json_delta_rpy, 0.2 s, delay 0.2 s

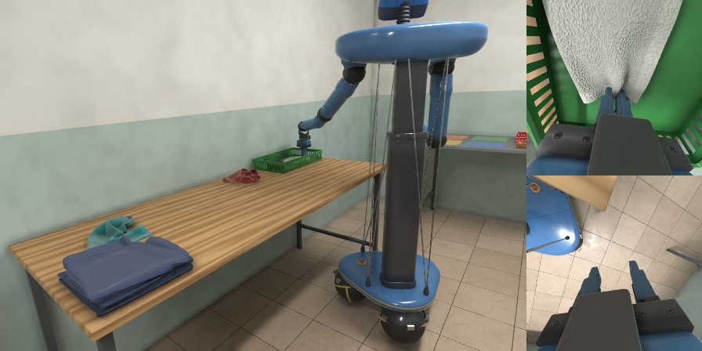R 401 -171 91, 15 4 -99, 99 -1 15, 50. L 616 461 25, 0 0 -100, 62 78 0, 8. Base. Camera -1683 546 505, 96 9 -26, 8 -100 -5

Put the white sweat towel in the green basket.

{"left": {"position": {"x": -0.6, "y": -0.2, "z": 5.9}, "rotation": {"roll": -0.9, "pitch": -1.2, "yaw": 0.0}, "grip": 0.06}}
